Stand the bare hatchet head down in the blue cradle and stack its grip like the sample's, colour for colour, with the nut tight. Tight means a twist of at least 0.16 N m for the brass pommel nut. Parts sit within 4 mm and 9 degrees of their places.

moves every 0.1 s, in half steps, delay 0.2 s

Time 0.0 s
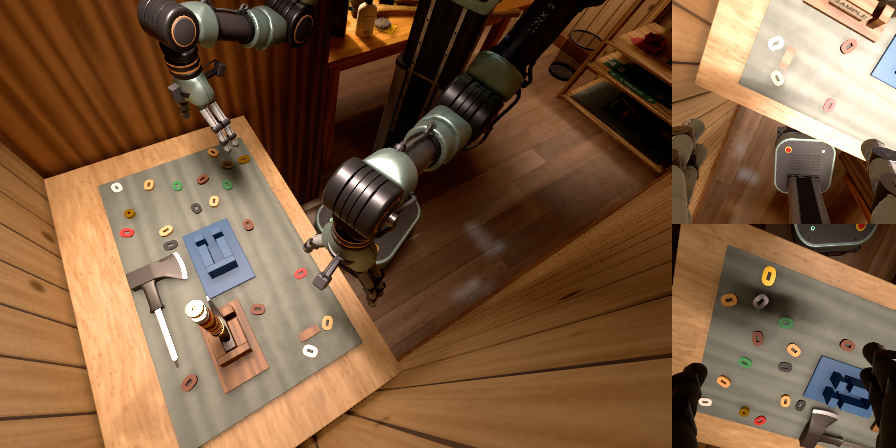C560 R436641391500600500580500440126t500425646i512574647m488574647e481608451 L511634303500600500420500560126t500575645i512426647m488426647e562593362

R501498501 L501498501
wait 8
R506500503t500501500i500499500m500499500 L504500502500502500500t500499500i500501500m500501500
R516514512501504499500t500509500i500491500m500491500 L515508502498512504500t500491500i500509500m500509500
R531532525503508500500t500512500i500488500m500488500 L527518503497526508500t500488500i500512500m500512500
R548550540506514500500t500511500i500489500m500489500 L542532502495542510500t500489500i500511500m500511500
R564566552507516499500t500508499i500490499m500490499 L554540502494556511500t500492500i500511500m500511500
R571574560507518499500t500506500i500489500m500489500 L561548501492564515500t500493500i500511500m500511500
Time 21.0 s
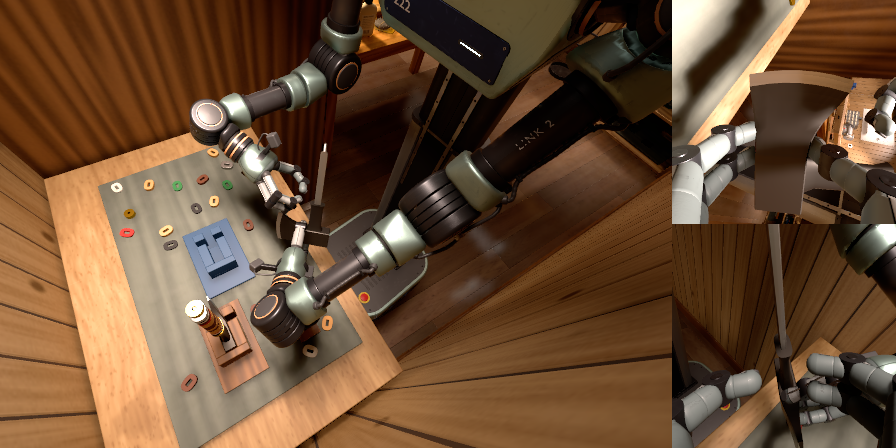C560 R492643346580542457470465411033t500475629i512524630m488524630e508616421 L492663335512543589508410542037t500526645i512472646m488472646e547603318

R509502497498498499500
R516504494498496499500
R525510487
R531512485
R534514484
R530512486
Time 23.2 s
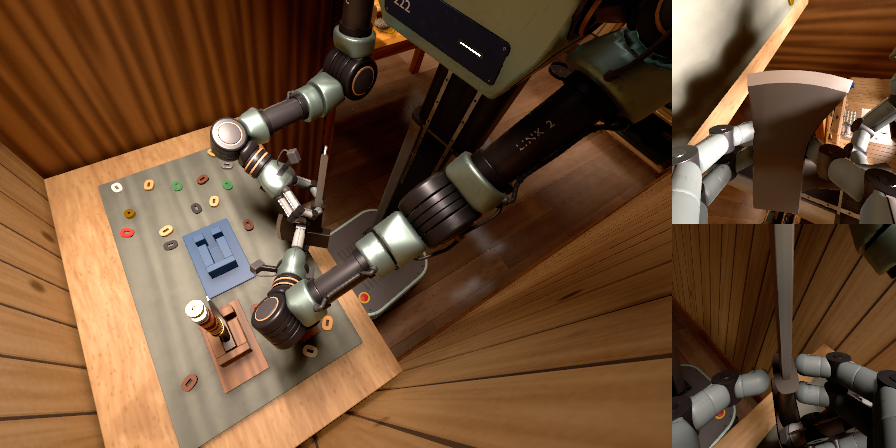C560 R502648341580542457472464411016t500481629i512515631m488514630e517616416 L492663334512542590508409541037t500525645i512470646m488471647e547603318

Rt500504500m500501501
Rt500504500
Rt500502498i500497498m500497498
Rt500508494i500491496m500490495
Rt500513490i500486493m500485492
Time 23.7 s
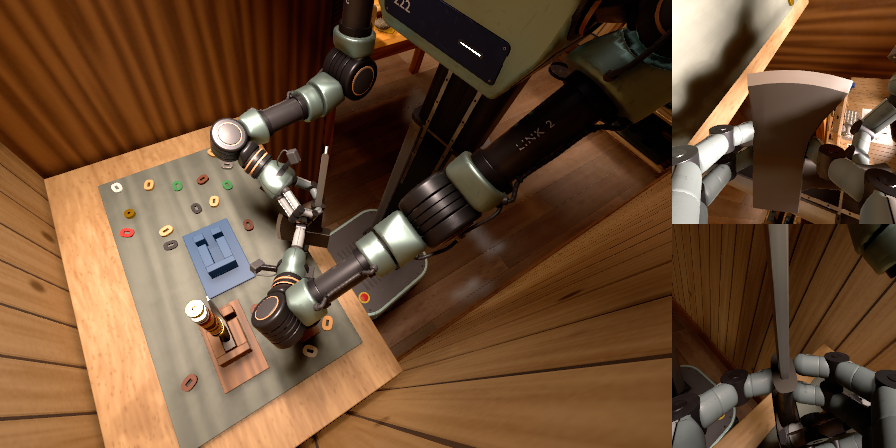C560 R502648341580541457471464411009t500487630i512515631m488512631e517616416 L492663335512542590508409541037t500525645i512470646m488471647e547603318

Rt500515489i500486493m500484491
Rt500516489m500484491
Ri500487493
hold
R502498501
hold
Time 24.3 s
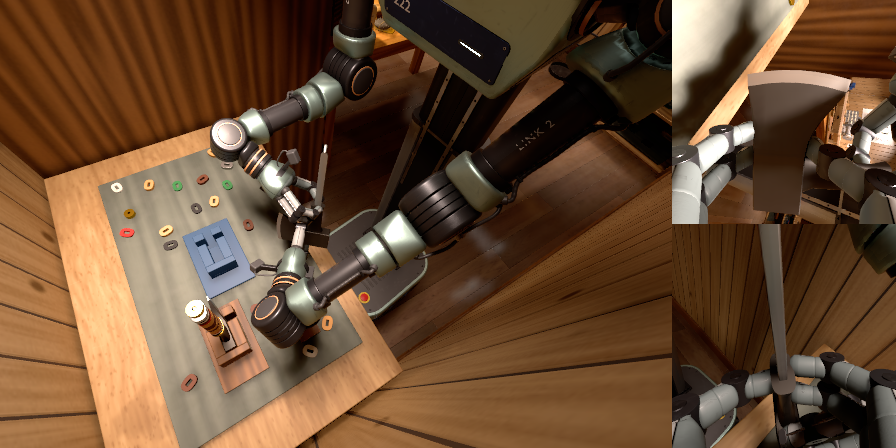C560 R502648341581542458472464411006t500488629i512511630m488510630e517616416 L492663335512542590508409542037t500525645i512470646m488471647e547603318

L502496501t500480492i500521494m500521494
Lt500493498i500507499m500507499
Lt500501500i500499500m500499500
Lt500502500i500498500m500498500
L503496502499500502500t500504500i500498500m500498500
Rt500517487 Lt500505500i500498500m500498500
L503498502t500511500i500495499m500496499
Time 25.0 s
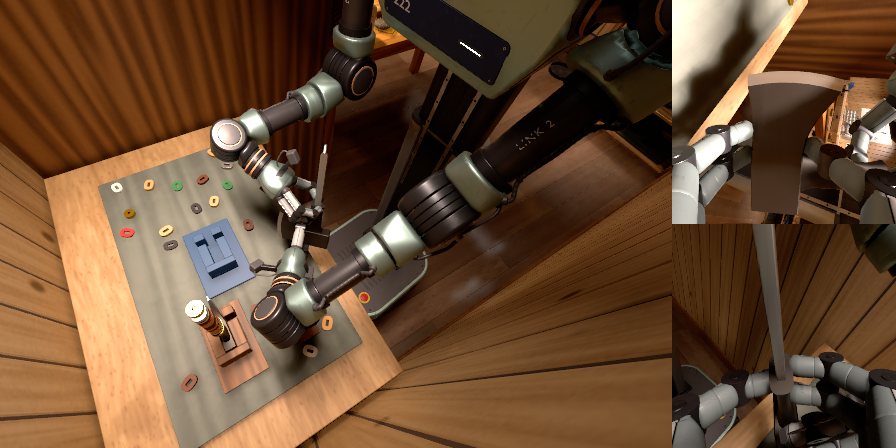C560 R502648341580542458471464411005t500487629i512511630m488509630e517616416 L492663335512542590508409541042t500526645i512466647m488467647e547603318

Lt500512500i500498500m500496499
Lt500512500m500497499
Lt500510500i500501500m500501500
Lt500509500
L503494499t500508500
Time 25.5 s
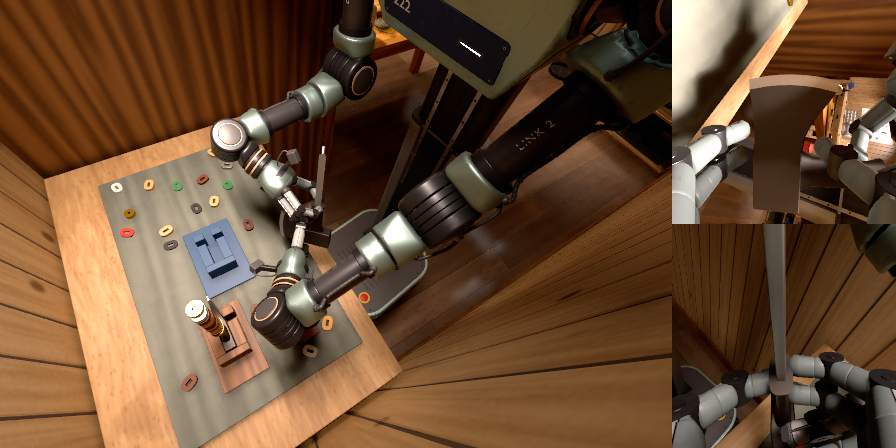C560 R502648341581541457471464411005t500487630i512511630m488508630e517616416 L492663334512542590508409541055t500535645i512464647m488462647e547603317

L502490494
L499486483
L499484476
L497482467t500503500
R497494501500500500500 L498480458498498499500t500501501
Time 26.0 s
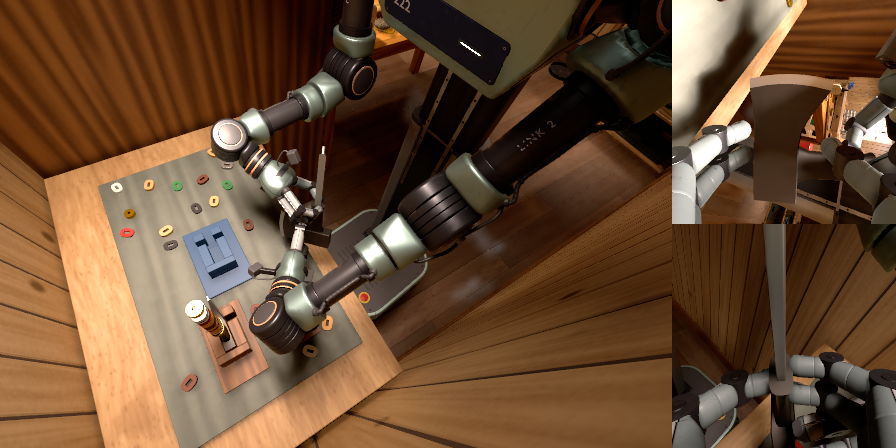C560 R502648341580541457471465411005t500487630i512511630m488508630e517616416 L491661332512542590508409541059t500541645i512464647m488464647e546602316

R481492500503506499500 L492478442494490491500t500497501
R462492497507512497500 L490478431490480482500t500495500
R437490495510520495500 L485478424485466471500t500495500
R419490496512526493500 L482482424480454461500
R403490495510532492500t500518486i500488494m500487492 L484484425477448454500t500498500
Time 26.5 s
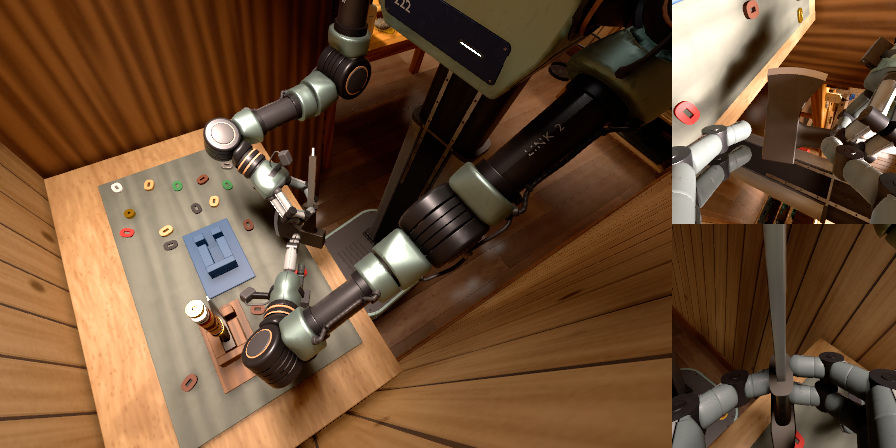C560 R497648340579541455465469411005t500487630i512511630m488508630e513616417 L489657318507545589496411546058t500539646i512464647m488464647e545598308

R399490494509534489500 L486484429477448452500
R400490493507534490500 L487482428475450453500
R397490493508534491500 L484480421473448454500
R399488494511534490500 L483478420472448455500
R402488494512534489500 L481480423472448455500
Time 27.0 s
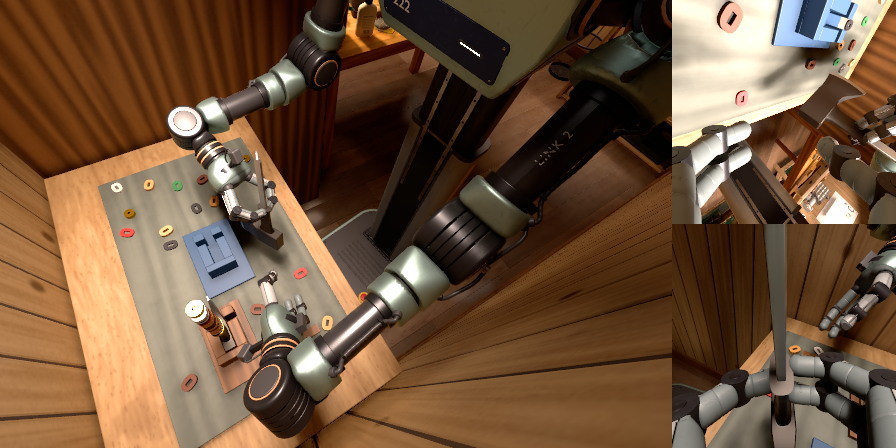C560 R471647338568538437439481423005t500487630i512511630m488508630e497614421 L484653297492564577442434548056t500537646i512464647m488464647e549599302

R404490493512538489500 L474476426474444459500
R412494493511536490500 L469474434477440466500
R427502496509532489500 L459474442482434472500
R443512499507526493500 L452476452490434479500
R467522500505518496500 L442476460497440486500
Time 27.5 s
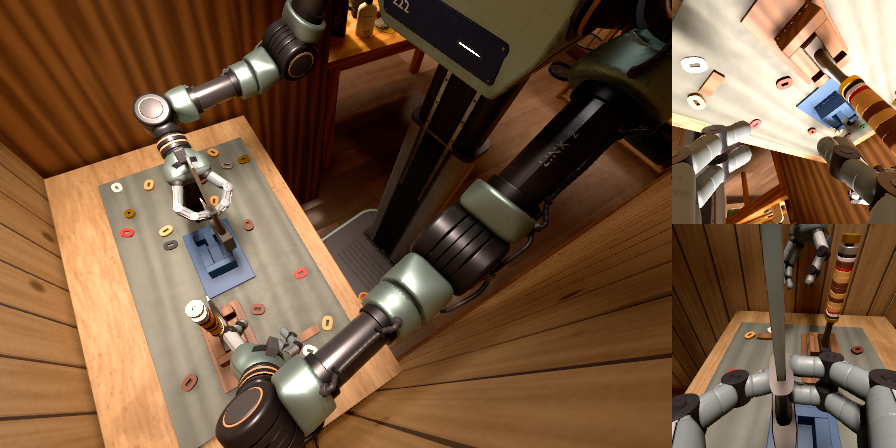C560 R445646335550539423417496444005t500487630i512511630m488509630e483610423 L476648277485583554406470519056t500537646i512464647m488464647e547594297

R486524500503510499500 L441480469501450491500
R499514502 L451484480505464496500
L466488490504476500500
R503494502 L483490496502486501500
R505494503502500501500
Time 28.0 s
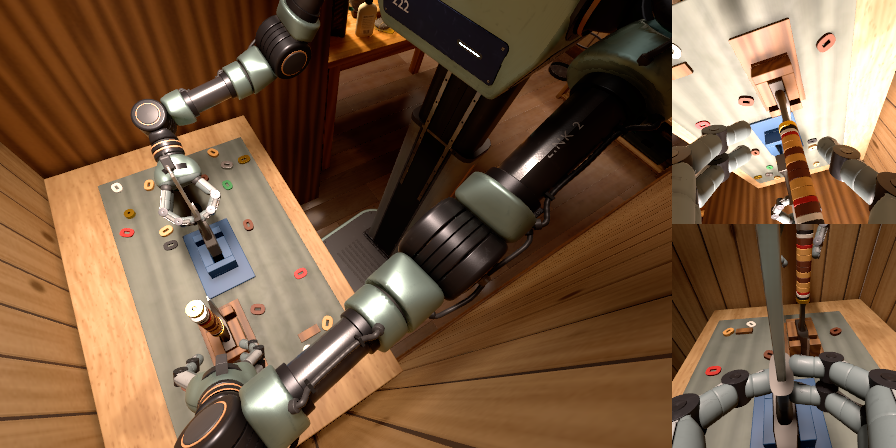C560 R438652335543539419411501454005t500487630i512511630m488509631e480608423 L461644268472585544405481477056t500537646i512464647m488464647e540586293

hold
hold
hold
hold
R503492499
R503490499
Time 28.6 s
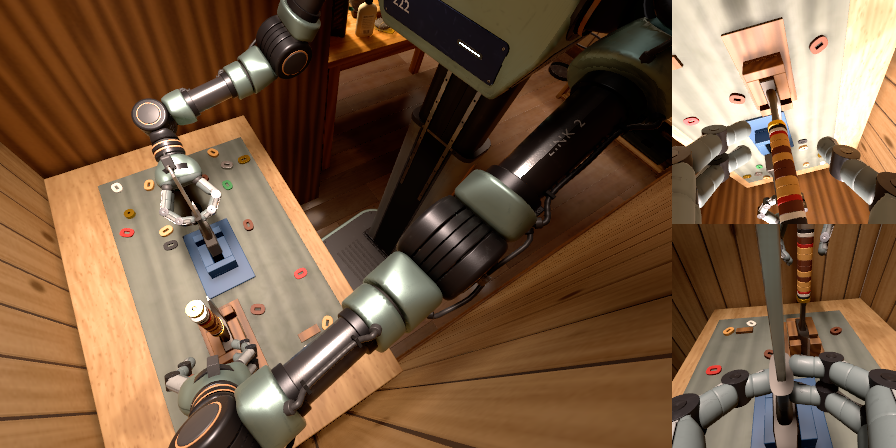C560 R439652335543540419411501454005t500487630i512511630m488509631e480609423 L459644268470585543406480473056t500537646i512464647m488464647e539584293

hold
hold
hold
R501496503
R499500502
R499504502
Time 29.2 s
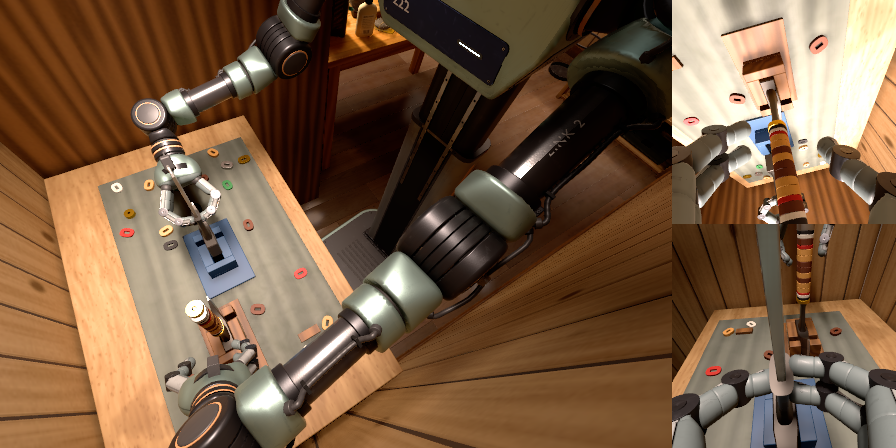C560 R439652334543540419411500454005t500487630i512511630m488509631e480609423 L459644268470585543406480473056t500537646i512464647m488464647e539584293

R499506502499500502500
R501506503
R502504501
R502504501 L505496503
R502506501
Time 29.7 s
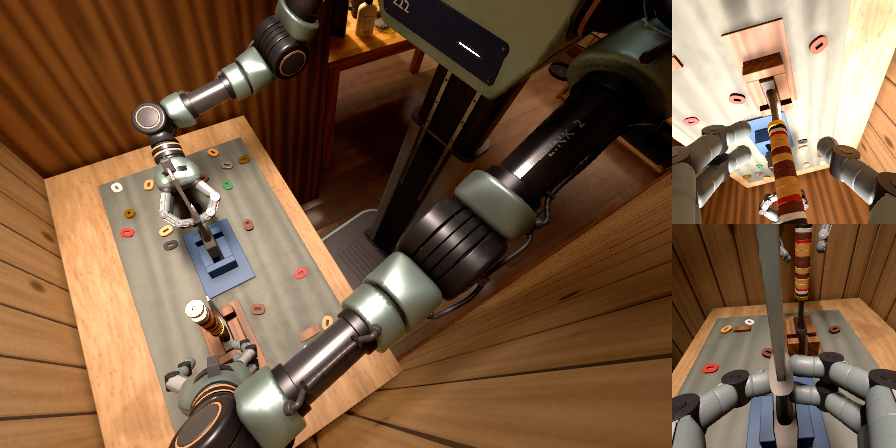C560 R438654335542539418411500454005t500487630i512511630m488509631e479608421 L459644268470585543406480473056t500537646i512464647m488464647e539584293

R503506502t500518485i500489495m500486491
R502504501
R502504501
R503504502
R503506502
